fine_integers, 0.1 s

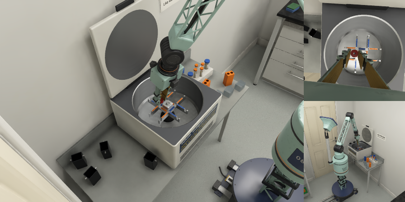R 322 -671 283, -1 -22 -98, -100 9 -1, 32. Base. Camera 875 -159 1167, -45 -46 -77, -66 74 -6
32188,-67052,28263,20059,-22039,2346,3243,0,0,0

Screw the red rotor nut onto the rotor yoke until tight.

28573,-66346,27047,20920,-21293,2161,30,0,-3,0
